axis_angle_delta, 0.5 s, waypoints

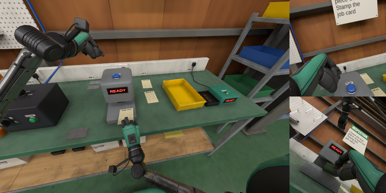R 436 26 75, 92 12 -37, 36 5 93, 0, tips 15 41 124, 23 53 125, 6 53 124, -10 41 57, -22 42 51. L 587 90 382, 50 -45 -74, -86 -13 -50, 0, tips 21 -44 80, 17 -47 124, 6 -44 74, -10 -40 67, -22 -39 60. Camera 106 -15 532, 74 -14 -65, -18 -98 1

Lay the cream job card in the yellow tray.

right position: 1.4 -12.1 3.7; rotation: 0.16 -0.90 -0.40 7.9; thumb: 0.1 0.6 -0.2; index: -0.1 -0.4 -0.1; middle: 0.0 -0.3 -0.1; ring: 0.0 0.2 -0.1; little: 0.1 0.0 0.0
left position: 0.1 -0.1 0.0; rotation: 0.84 0.33 0.43 0.1; thumb: 0.0 0.0 0.0; index: 0.0 -0.1 0.1; middle: 0.0 0.0 0.0; ring: 0.0 0.1 0.0; little: 0.0 0.0 0.1
